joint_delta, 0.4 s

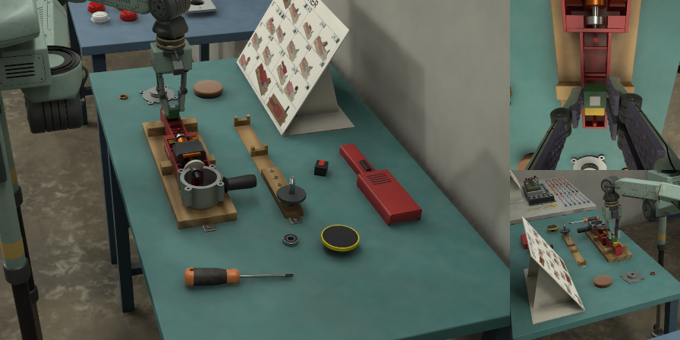R joints -91 110 62 137 56 93 38, 495 68 106, 0 0 -100, -100 0 0, 26. Torso joints 618. Base. Camera 178 -1494 974, 26 79 -55, 95 -30 3

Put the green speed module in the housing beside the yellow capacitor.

R501497504502505499500488
